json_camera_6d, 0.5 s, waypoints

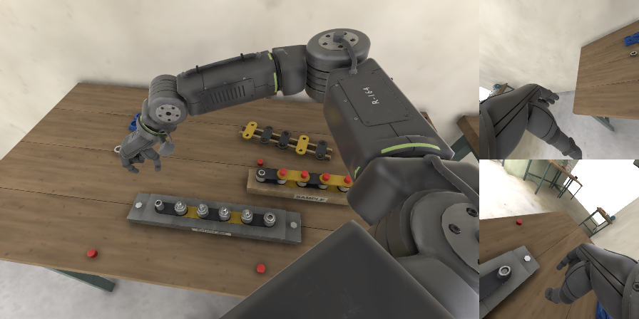R -220 22 540, 2 63 78, -100 9 -4, 23, tips 13 14 105, 13 64 105, 6 37 62, -8 34 55, -18 33 49. L -566 89 209, 0 63 78, 54 66 -52, 81, tips 13 10 103, 18 -89 104, 3 -90 105, -11 -90 102, -24 -88 86. Base. Head -33 51. Camera 522, 0 -62 -78
{"right": {"position": [-0.220, 0.022, 0.540], "rotation": [0.096, 0.774, -0.626, -0.995, 0.088, -0.043], "gripper": 0.023, "thumb": [0.013, 0.014, 0.105], "index": [0.013, 0.064, 0.105], "middle": [0.006, 0.037, 0.062], "ring": [-0.008, 0.034, 0.055], "little": [-0.018, 0.033, 0.049]}, "left": {"position": [-0.566, 0.089, 0.209], "rotation": [0.840, -0.423, 0.340, 0.543, 0.656, -0.525], "gripper": 0.081, "thumb": [0.013, 0.010, 0.103], "index": [0.018, -0.089, 0.104], "middle": [0.003, -0.090, 0.105], "ring": [-0.011, -0.090, 0.102], "little": [-0.024, -0.088, 0.086]}, "base": [0.000, 0.000, 0.000], "head": [-0.574, 0.895]}

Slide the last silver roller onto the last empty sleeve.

{"right": {"position": [-0.349, -0.050, 0.640], "rotation": [-0.449, 0.696, -0.560, -0.893, -0.350, 0.281], "gripper": 0.023, "thumb": [0.013, 0.014, 0.105], "index": [0.013, 0.063, 0.105], "middle": [0.006, 0.037, 0.062], "ring": [-0.008, 0.033, 0.055], "little": [-0.018, 0.033, 0.050]}, "left": {"position": [-0.566, 0.089, 0.209], "rotation": [0.840, -0.424, 0.339, 0.543, 0.656, -0.525], "gripper": 0.081, "thumb": [0.013, 0.010, 0.103], "index": [0.018, -0.089, 0.104], "middle": [0.003, -0.090, 0.105], "ring": [-0.011, -0.090, 0.102], "little": [-0.024, -0.088, 0.086]}, "base": [0.000, 0.000, 0.000], "head": [-0.573, 0.895]}
